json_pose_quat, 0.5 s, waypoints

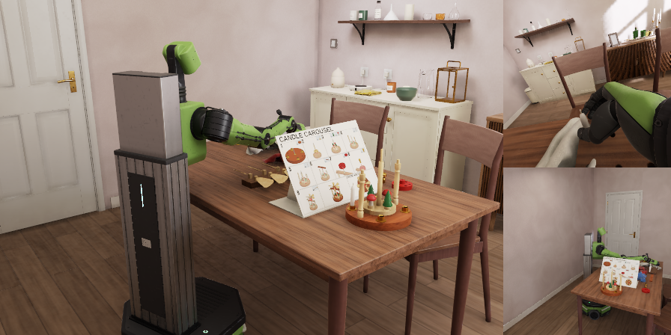R 854 -45 74, 48 58 -66, 81 -59 7, 26, tips 16 26 124, 24 67 125, 7 67 125, -10 41 65. Base. Camera -1302 -1259 672, 79 54 -30, 56 -83 -2
{"arm": {"position": [0.854, -0.045, 0.074], "rotation": [0.158, -0.806, -0.426, -0.380], "gripper": 0.026, "thumb": [0.016, 0.026, 0.124], "index": [0.024, 0.067, 0.125], "middle": [0.007, 0.067, 0.125], "ring": [-0.010, 0.041, 0.065]}, "base": [0.000, 0.000, 0.000]}

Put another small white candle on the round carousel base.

{"arm": {"position": [0.854, -0.045, 0.073], "rotation": [0.157, -0.806, -0.426, -0.379], "gripper": 0.016, "thumb": [0.015, 0.030, 0.124], "index": [0.024, 0.062, 0.125], "middle": [0.007, 0.062, 0.125]}}
